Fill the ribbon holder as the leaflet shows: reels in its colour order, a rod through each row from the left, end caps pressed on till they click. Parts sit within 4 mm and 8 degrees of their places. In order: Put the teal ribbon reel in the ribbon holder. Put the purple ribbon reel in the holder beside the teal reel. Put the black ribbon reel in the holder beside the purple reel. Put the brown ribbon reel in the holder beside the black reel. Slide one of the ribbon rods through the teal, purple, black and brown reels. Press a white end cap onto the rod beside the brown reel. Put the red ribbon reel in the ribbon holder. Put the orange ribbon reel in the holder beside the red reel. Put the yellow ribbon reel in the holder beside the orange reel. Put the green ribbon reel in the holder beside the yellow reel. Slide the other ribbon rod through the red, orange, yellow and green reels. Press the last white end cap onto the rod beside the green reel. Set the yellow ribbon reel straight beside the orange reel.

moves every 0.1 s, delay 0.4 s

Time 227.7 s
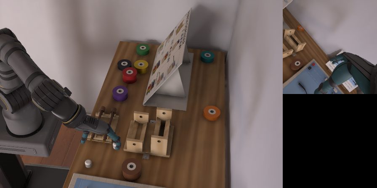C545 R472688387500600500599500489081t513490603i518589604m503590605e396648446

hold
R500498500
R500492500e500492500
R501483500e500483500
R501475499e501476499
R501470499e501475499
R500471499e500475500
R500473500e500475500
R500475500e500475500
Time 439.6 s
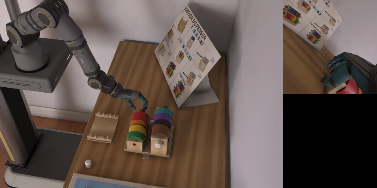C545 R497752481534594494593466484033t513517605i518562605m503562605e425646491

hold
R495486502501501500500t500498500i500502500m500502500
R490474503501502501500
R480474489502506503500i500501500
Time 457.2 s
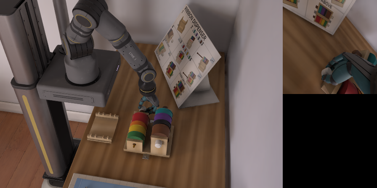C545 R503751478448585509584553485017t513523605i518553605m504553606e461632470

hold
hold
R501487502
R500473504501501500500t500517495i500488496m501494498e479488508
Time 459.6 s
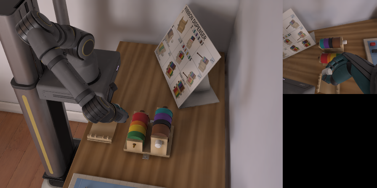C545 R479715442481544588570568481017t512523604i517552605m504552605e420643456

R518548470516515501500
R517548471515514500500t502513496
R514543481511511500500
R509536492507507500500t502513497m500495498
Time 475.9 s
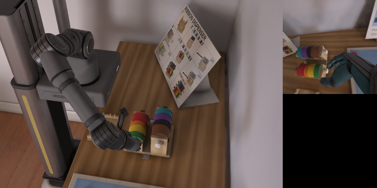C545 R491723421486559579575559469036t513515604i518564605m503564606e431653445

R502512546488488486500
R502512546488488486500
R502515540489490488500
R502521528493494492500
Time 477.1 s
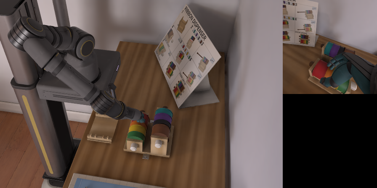C545 R492737454493585552597518483036t513515604i518564605m503564606e413646457

R501504500500500499500
R501505500
R501504500
hold
R501502501m500501500
R501502502
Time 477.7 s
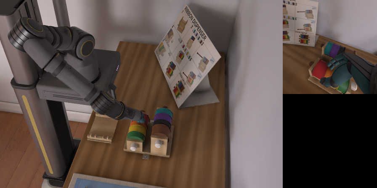C545 R492738454494585552597518483036t513515604i518564605m503564606e413646456

R501501503
R501501503m499503501
R501501504
R501501504m499504501
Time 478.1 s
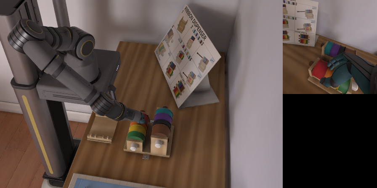C545 R492738454494585552597517483036t513515604i518564605m504562605e413647456

R501501504
R501501504500500501500
Rm500505501
R501501503m500505502
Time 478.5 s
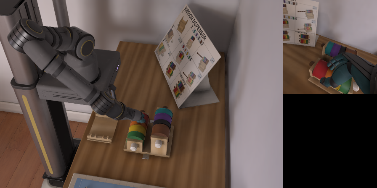C545 R492739455495585552597517483035t513515604i518564605m503562604e413647456

R502500502
R502498501m500505502
R501494500
R501489499
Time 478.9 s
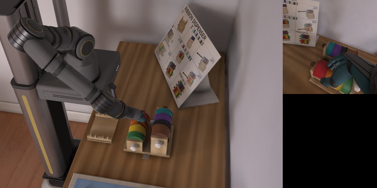C545 R492738456494585552597517483036t513515604i518564605m503562604e413646457

R500485499m500500499
R500488499m500497499
hold
R501499500
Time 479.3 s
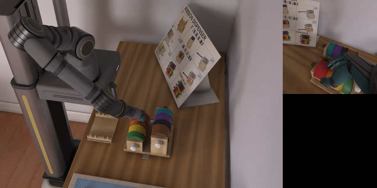C545 R493738456494585552597517483037t513515604i518564605m503566606e413645457

Rm500499500
hold
hold
hold
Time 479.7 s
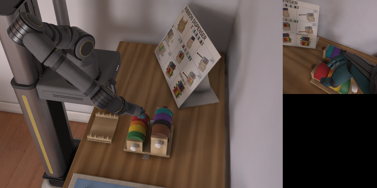C545 R492733456494585552597517483037t513515604i518564605m503565605e412643460

R501501497499500497500t500494500i500506500m500506500
R502503494498500495500t500489500i500511500m500511500e489511497
R502503492497500493500t500484500i500516500m500516500
R503504491497500493500t500483500i500516500m500516500
R503503491497500493500
R503504492497500493500
R502504492497500493500
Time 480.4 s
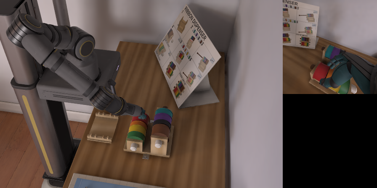C545 R493734455497586551597514483046t513510605i518569605m503569605e411645459

R502504492497500493500
R502504492497500493500
R503503492497500493500
R503503492497500493500
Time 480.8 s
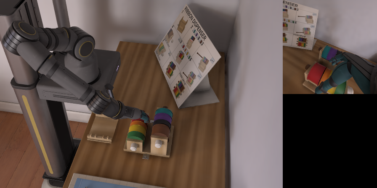C545 R494735452504588548598505482079t513494604i518585605m503585605e406650458

R503504492497500493500
R503506492498500493500
R502508493498500493500
R502512494498500495500
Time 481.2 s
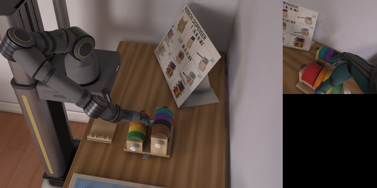C545 R495737449513589544598495483079t513493604i518585605m503585605e402656457

R501516496
R501518498
R501519500
R501519500
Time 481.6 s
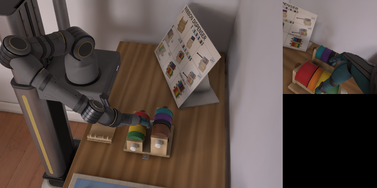C545 R496739446521588542597485483079t513493604i518585605m503585605e399663456

R501517500
R501512500
R501505500
hold
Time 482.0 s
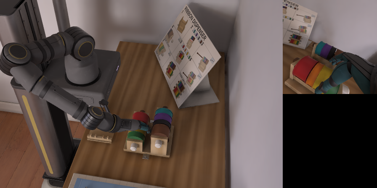C545 R496745445523588541597483483079t513493604i518585605m503585605e398668454

hold
R501500500500501499500t500503500i500498500m500498500
Rt500508500i500492500m500492500
Rt500512500i500489500m500488500
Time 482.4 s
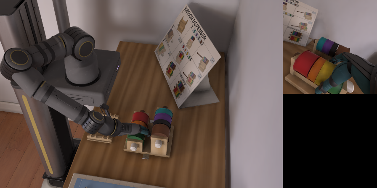C545 R496750445523588541597483483079t513493604i518585605m503585605e399671452

Rt500501500i499500500m500500499
Rt500504501i500500501m500502500
R500500500t500510501i500496501m500501500
Rt500513501i500493501m500497500
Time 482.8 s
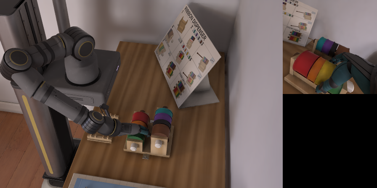C545 R496750445524588540597482482069t513498605i518579606m503580605e399672452

hold
Rt500512500i499492500m500495500
R501500501
hold
